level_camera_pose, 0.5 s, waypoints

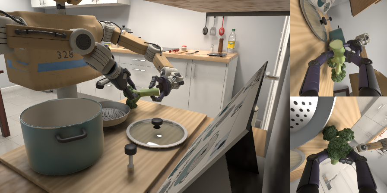R -38 244 772, 44 65 62, -22 -59 78, 11, tips 0 -15 145, 0 12 146. L 33 250 794, -51 -2 -86, -21 -97 14, 20, tips 0 19 145, 0 -18 146. Base. Camera 341, 0 32 95, 100 -2 0
R491561443544565562478441578011t500500500i500500500 L508562448449498414479403514020t500500500i500500500 B500500500

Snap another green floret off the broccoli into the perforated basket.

R491561443528573563478441578021t500494500i500506500 L508562448449498414480403514006t500469483i500542472
